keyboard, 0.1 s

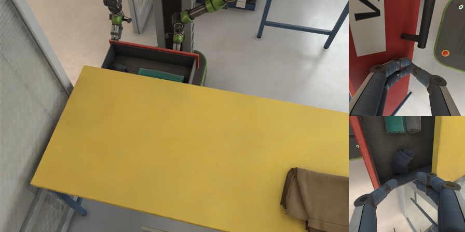R -374 1465 1303, -12 86 -49, -20 -51 -84, 37, tips 0 -27 146, 12 26 146, -12 26 147. L -41 1640 1305, -14 80 -58, 19 60 78, 0, tips 0 6 145, 12 -1 144, -12 -1 145. Base. Camera 2328, -3 88 47, 100 3 0

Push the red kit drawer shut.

L> a1 s7
